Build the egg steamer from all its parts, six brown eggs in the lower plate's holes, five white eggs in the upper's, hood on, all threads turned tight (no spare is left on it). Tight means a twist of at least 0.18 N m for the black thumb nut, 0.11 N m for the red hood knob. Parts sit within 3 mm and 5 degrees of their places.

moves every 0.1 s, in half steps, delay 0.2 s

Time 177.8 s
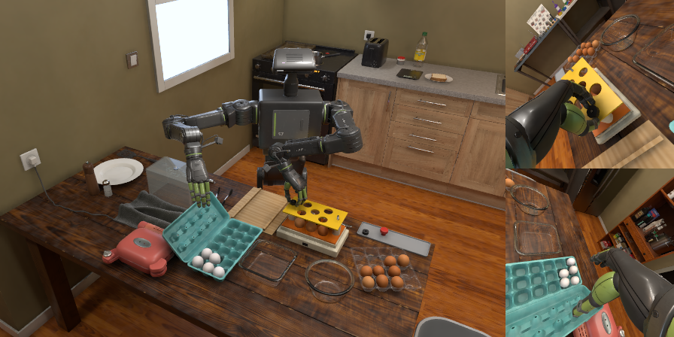C532 R456717553500600500529500404096t515488623i521606624m504606625r487607622l472604602e417690642 L545750589499600499421500562024t515473624i524434625m506434625r490460566l479461559e596679594

L503498501500506500500i500504500m500504500
L503498501500504500500t500497500i500501500m500501500
L501498502500508500500t500489498i499503499m500502499r500500498l500499499
L501496504500526500500t501483496i499505498m500505498r500500497l501500497
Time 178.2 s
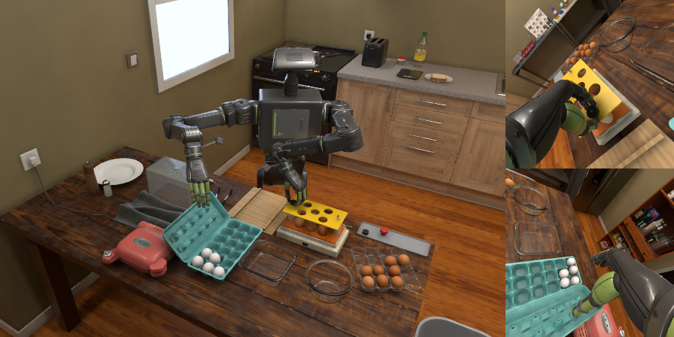C532 R456717553500600500529500404096t515488623i521606624m504606625r487607622l472604602e417690642 L545750589500600499424500565023t515475624i524437626m506438625r490460566l479461559e596678594

L501496504498548501500t501482495i499508498m500507497
L503496501499574503500t501483495i499510497m500509496r500500497l501499497e542470505
L502496499501594502500t500484495r500500497l501499497
L502496499500600500500
